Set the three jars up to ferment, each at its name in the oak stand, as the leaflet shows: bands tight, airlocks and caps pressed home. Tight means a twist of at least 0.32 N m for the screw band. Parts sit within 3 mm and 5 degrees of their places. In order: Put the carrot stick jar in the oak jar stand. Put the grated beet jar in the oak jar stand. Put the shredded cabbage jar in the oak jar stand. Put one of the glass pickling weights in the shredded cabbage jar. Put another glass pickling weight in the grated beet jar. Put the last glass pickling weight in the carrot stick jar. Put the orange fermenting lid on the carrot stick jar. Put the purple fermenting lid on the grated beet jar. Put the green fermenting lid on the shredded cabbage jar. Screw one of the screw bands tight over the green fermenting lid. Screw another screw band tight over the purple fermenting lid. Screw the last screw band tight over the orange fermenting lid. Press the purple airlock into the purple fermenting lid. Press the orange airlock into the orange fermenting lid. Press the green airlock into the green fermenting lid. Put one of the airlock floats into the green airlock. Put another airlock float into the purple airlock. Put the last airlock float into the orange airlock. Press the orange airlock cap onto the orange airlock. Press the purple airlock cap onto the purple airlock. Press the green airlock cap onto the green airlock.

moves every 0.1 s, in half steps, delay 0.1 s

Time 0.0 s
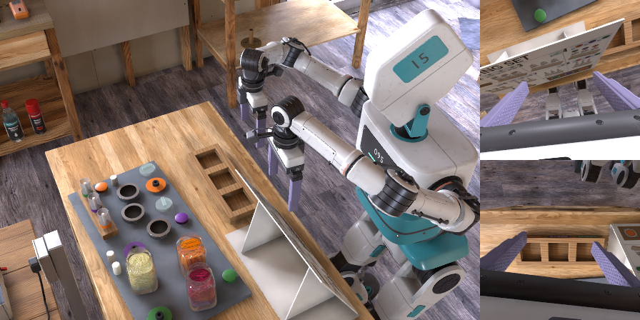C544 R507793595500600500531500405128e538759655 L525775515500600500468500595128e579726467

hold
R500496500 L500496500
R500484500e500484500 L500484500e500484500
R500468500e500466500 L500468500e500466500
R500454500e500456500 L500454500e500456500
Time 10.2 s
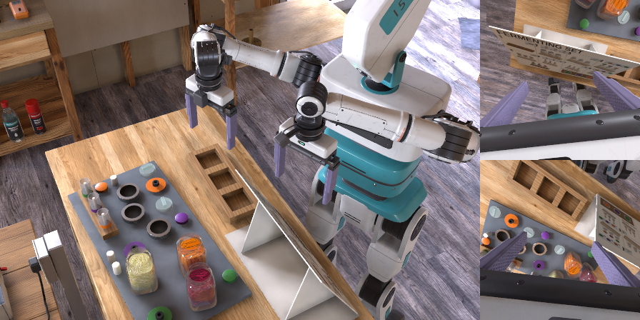C544 R478759550500600500577500437128e475725620 L536750493500600500423500563128e606701481

B500500550
B500500545
L498500500 B500500540
R498500502 B500500535
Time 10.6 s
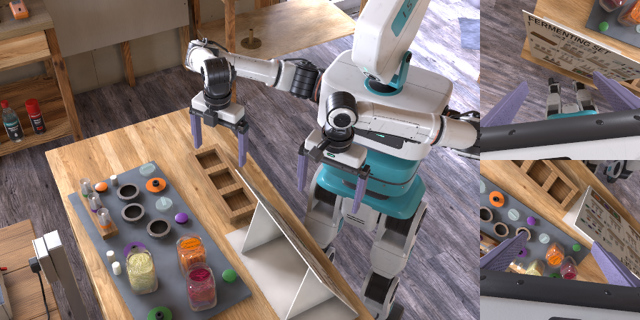C544 R484759532500600500586500449128e470725600 L550750484500600500414500551128e622701483

B500500529
B500500524
L500500502 B500500519
B500500513
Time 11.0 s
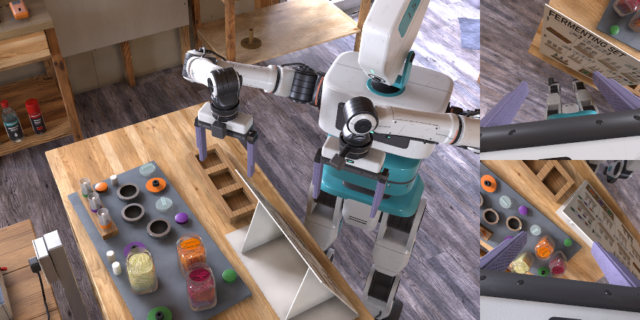C544 R488759523500600500590500456128e469725588 L558750480500600500410500543128e631701485

R500500502 L498500502 B500500507
hold
hold
hold
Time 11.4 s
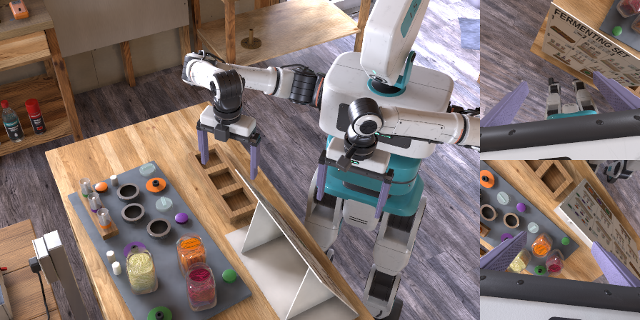C544 R490759521500600500591500458128e469726584 L560750479500600500409500542128e633701486

hold
R494508496500512500500e502494504
R488516491500526500500e502490508
R487520489500534500500e504486508
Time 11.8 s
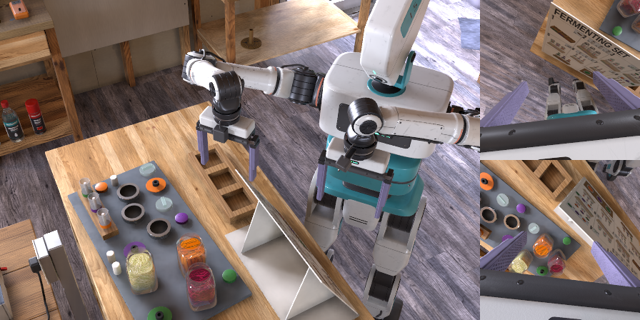C544 R489761520500600500588500452128e469725585 L560750479500600500409500542128e633701486

R485522489500536500500e502492508
R485522489500536500500e500500504
R485522487500536500500e500500500
R485522487500536500500
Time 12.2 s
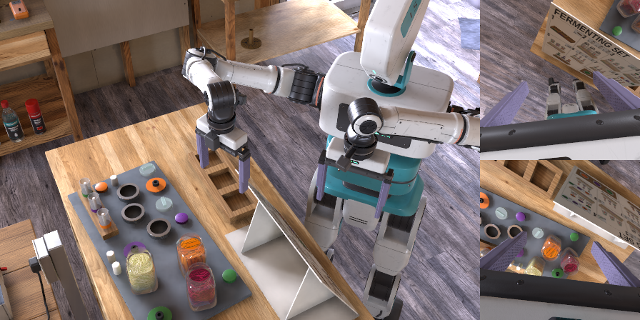C544 R485765518500600501572500430128e469723586 L560750479500600500409500542128e633701486

R485520487498536500500
R485522489500536500500
R485522489500536500500
R487522489500536502500
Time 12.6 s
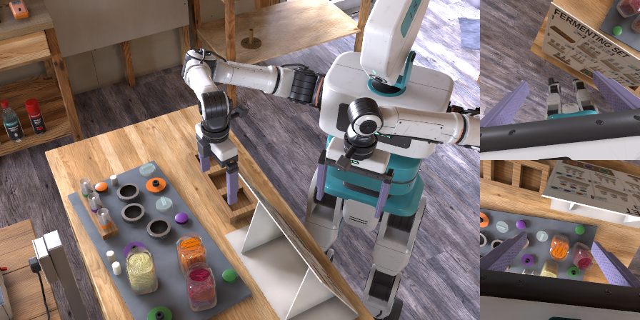C544 R482770515501600501549500413128e469724586 L560750479500600500409500542128e633701486

R485522489500536502476
R485522487500534500500
R485522487498534500500
R485522489498536500500
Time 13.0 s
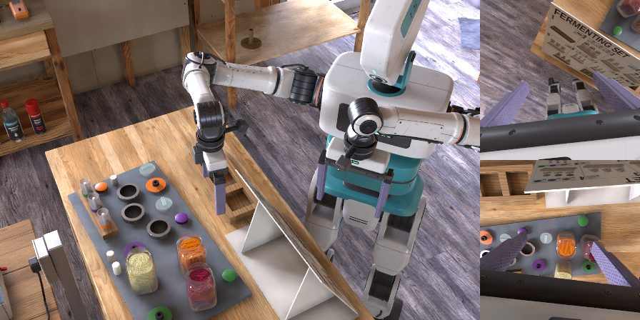C544 R479775512500600501524501403128e469726584 L560750479500600500409500542128e633701486

R485522489500536500500
R485522489500536500500
R485522487500536500500e502496496
R485522489500536500500e502496496
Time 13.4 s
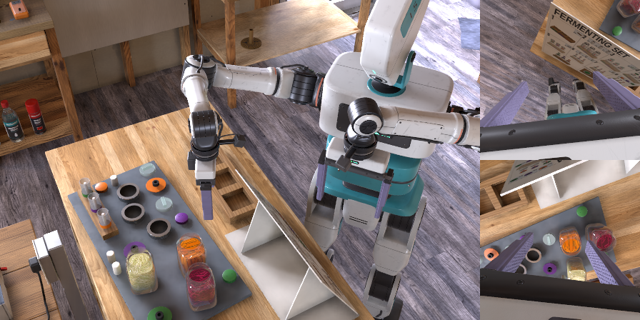C544 R475780510500600500496500400104e468727583 L560750479500600500409500542128e633701486

R487520489500536500500
R487522489500536500500
R485522487498536502500
R485522487498536502500
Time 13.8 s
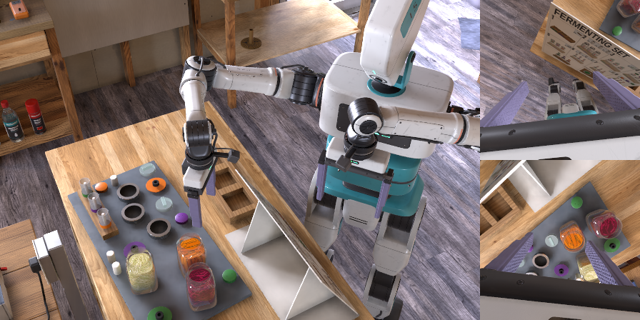C544 R472785507500600500469501405104e469727582 L560750479500600500409500542128e633701486

R485522489500534500500
R485522489500534500500
R485522489500536500500
R485522489500536500500
